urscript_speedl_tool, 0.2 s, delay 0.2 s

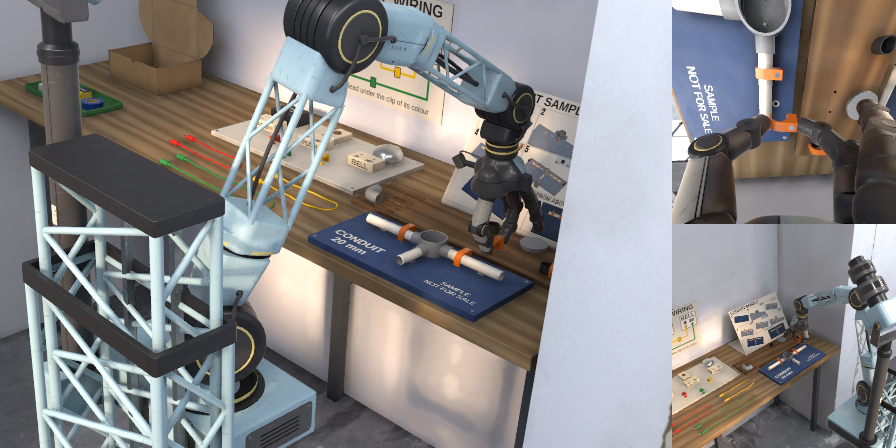R 351 810 1678, 8 100 6, 68 -10 72, 31, tips 0 -29 175, 30 99 175, 0 25 177, -30 99 175. Base. Camera 896, 2 43 90, 100 -5 0

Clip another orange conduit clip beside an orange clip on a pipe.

speedl(in_tool([0.002, -0.006, 0.013, 0.03, 0.00, -0.01]), a=5)
rq_move(227)
set_thumb([0.000, 0.000, 0.000])
set_index([0.000, 0.000, 0.000])
set_middle([0.000, 0.000, 0.000])
set_ring([0.000, 0.000, 0.000])
set_base([0.000, 0.000, 0.00])
